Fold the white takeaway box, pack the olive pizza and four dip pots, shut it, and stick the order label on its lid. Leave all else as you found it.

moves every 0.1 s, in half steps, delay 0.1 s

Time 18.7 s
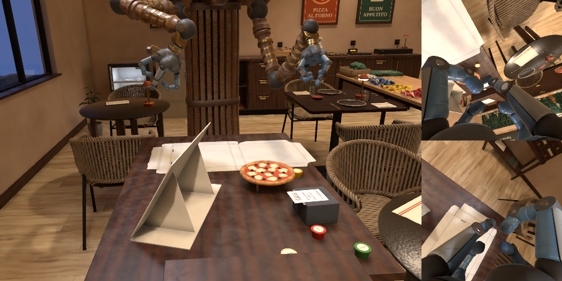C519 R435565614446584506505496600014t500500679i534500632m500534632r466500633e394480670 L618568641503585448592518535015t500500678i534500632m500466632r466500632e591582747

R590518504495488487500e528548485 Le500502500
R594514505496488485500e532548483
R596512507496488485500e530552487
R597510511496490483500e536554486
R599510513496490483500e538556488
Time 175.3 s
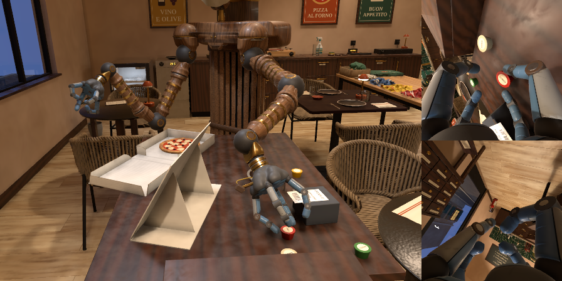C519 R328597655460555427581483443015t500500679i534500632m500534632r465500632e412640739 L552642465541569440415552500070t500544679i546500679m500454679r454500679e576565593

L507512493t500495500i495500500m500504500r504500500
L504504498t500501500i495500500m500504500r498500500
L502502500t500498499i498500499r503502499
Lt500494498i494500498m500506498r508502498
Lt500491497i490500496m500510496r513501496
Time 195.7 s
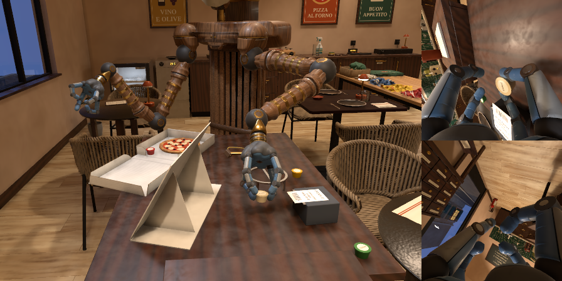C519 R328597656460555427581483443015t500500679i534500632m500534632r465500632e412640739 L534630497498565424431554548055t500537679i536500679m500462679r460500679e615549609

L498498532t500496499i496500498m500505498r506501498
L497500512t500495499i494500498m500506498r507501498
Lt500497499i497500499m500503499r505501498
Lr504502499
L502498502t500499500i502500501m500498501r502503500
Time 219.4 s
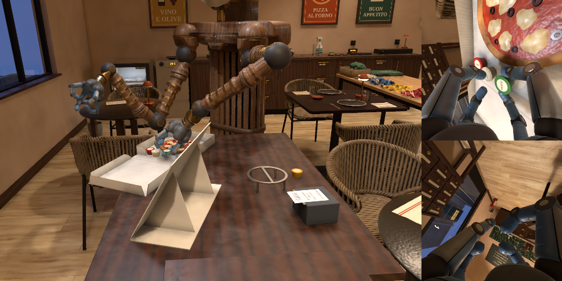C519 R328597656460555427581483443015t500500679i534500632m500534632r465500632e412640739 L434641633433572518568550554052t500541677i532500675m500469675r459498678e561529589

L500448502497500490500t500510501i516500503m500483503r490501501
L500454504494500479500t500503501i510500502m500489502r496501500e426372530
L496460504493500477500i505500501r499500500e417370541
L498468502494500481500i503500501e420382547
L500472502496500483500e424392554
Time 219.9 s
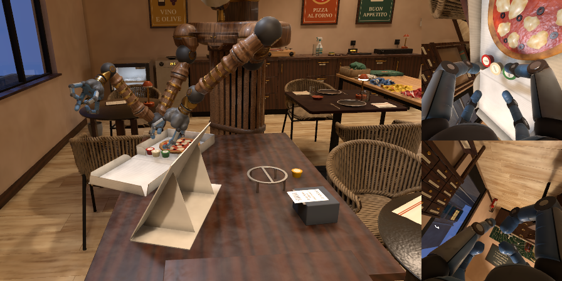C519 R328597656460555427581483443015t500500679i534500632m500534632r465500632e412640739 L434629633443581515574542552082t500552679i550500678m500450678r448500679e545499597

L498472500494500483500e440416548
L498474502496500485500e471454529
L500484504497502492500m500499500e491482511
Le496496504
L502502502500500498500
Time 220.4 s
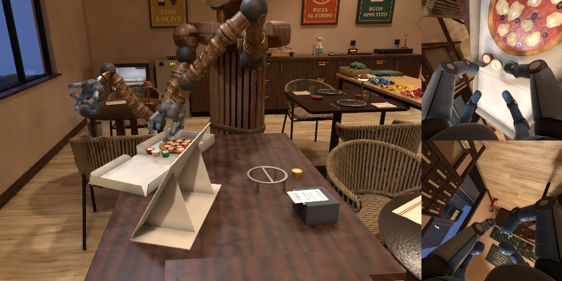C519 R328597656460555427581483443015t500500679i534500632m500534632r465500632e412640739 L434623632453587512579536551083t500551679i551500679m500449678r448500679e538488604

hold
hold
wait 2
L504502502
hold
L502502502
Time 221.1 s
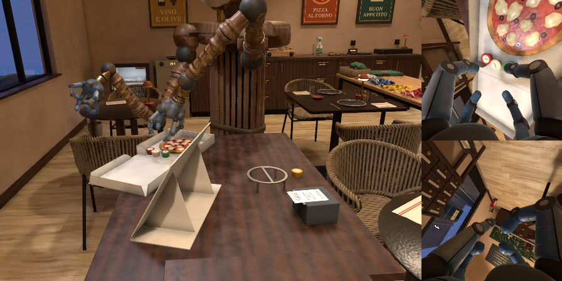C519 R328597656460555427581483443015t500500679i534500632m500534632r465500632e412640739 L434623633453588513579535551083t500551679i551500679m500448678r448500679e538488604

hold
L502502502
hold
R502498502 L502500502
R502494502e500492500 L502494502e502498496
R502486502e500484502 L502486502e502490496
R502476500e500476502 L502478502e498478498
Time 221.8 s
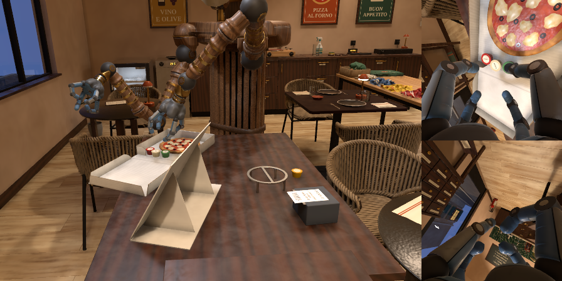C519 R328595656460555427581483443015t500500679i534500632m500534632r465500632e412638739 L435622633453588513579535551083t500551679i551500679m500448678r448500679e538487604

R500470502e500468500 L500470502e498470500
R500464502e500462498 L500464502e498464500
R502458502e498458498 L502458500e500458502
R502450502e494454495 L502450502e502452504
R502452502e494454497 L502452502e502454502
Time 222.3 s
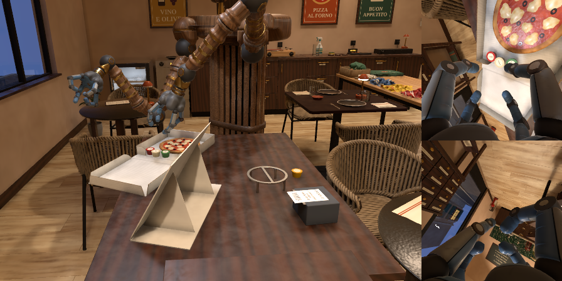C519 R328584656460555427581483443015t500500679i534500632m500534632r465500632e411628738 L435610633453588513579535551083t500551679i551500679m500448678r448500679e539475605

R502456502e498456498 L502458502e500458500
R502460502e500458500 L500462500e498462498
R502460500e500458500 L500462502e498462498
R500460500e500458500 L502460502e500460500
R500458502e498458498 L502458502e500458500
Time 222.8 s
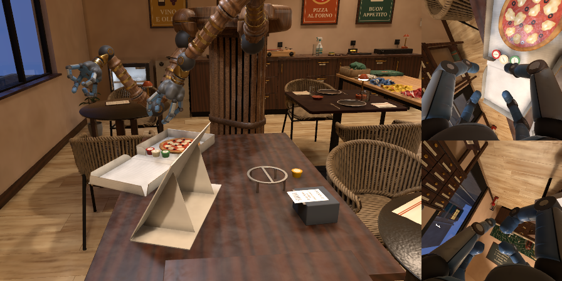C519 R328572655460555427581483443015t500500679i534500632m500534632r465500632e411616738 L434599633453588513579535551083t500551679i551500679m500448678r448500679e539464605

R502460504e500460500 L502460502e500462500
R502460502e500460500 L502460502e500462500
R502460500e500460500 L502462502e498462498
R502458502e500458498 L502460502e498460500
R502460502e500460500 L502460502e498460500
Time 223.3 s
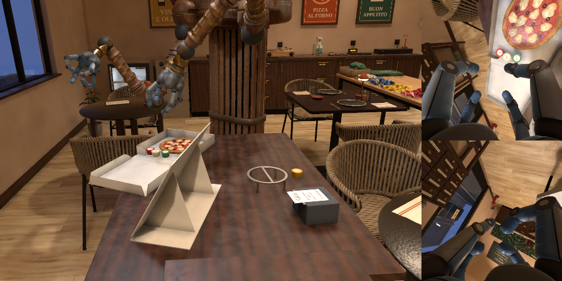C519 R328561656460555427581483443015t500500679i534500632m500534632r465500632e411605738 L435587633453588513579535551083t500551679i551500679m500448678r448500679e539452605

R502462502e500460500 L502462502e498462498
R502464502e502460500 L502464502e498464498
R502460502e500458500 L500460502e500462498
R502460502e500458500 L500460502e498462498
R502458502e498458500 L502460502e498460500
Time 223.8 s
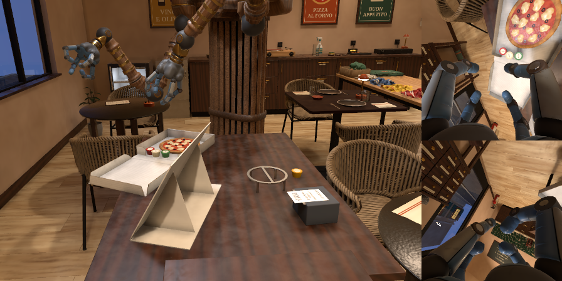C519 R328550656460555427581483443015t500500679i534500632m500534632r465500632e411594738 L434576633453588513579535551083t500551679i551500679m500448678r448500679e539441605

R502460502e500460500 L502462502e498462500
R502460502e500458498 L502460502e500462500
R502460502e500458498 L502460502e500460500
R502460500e498458500 L502460502e500460500
R502460500e498460500 L502462502e500462498
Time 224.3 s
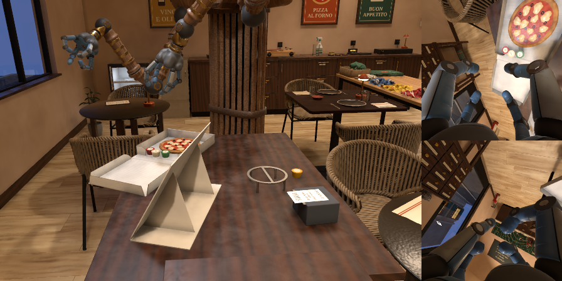C519 R328538656460555427581483443015t500500679i534500632m500534632r465500632e411583738 L434565633453588513579535551083t500551679i551500679m500448678r448500679e539430605

R500462502e500460500 L502464502e498464498
R500462502e500460500 L502462502e498462498
R502462502e500460500 L502462502e498462498
R502460502e500460500 L502462502e500462498
R502460502e500460500 L502462502e498462498
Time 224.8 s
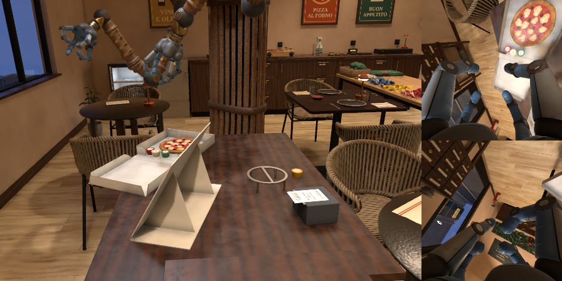C519 R328528656460555427581483443015t500500679i534500632m500534632r465500632e411572738 L435554633453588513579535551083t500551679i551500679m500448678r448500679e539419605

R502460502e500460500 L502462502e498462498
R502466502e504462502 L502466502e498466496
R502472502e508464505 L502472502e497472494
R502480502e506474503 L502480502e496480496
R502488502e502486500 L502488502e498488498
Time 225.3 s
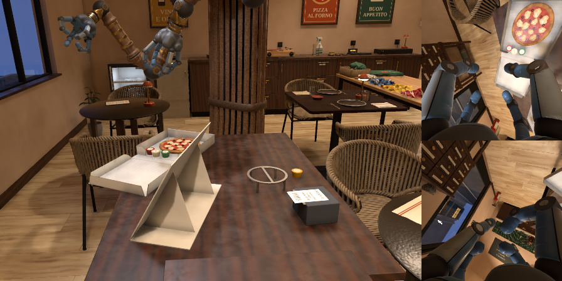C519 R328519656460555427581483443015t500500679i534500632m500534632r465500632e412562739 L435545633453588513579535551083t500551679i551500679m500448678r448500679e538410604

Le500496500
hold
hold
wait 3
L500502504
L499502506
